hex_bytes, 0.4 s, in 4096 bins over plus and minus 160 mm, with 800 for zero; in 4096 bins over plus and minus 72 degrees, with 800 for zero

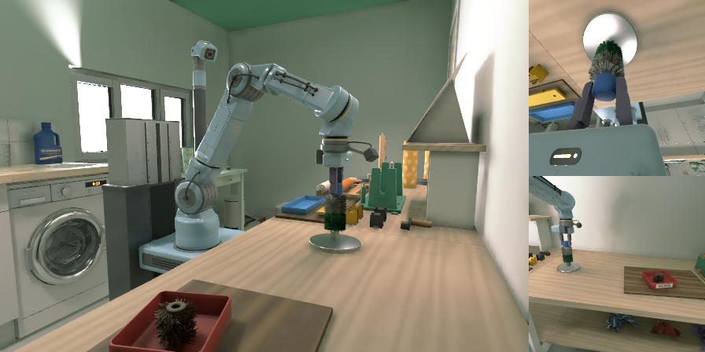R 170 122 771, 0 100 0, -52 0 -85, 31. Camera 1091, 0 12 99, 100 0 0

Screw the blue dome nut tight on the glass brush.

7A67E480180B7FAAF5FFF
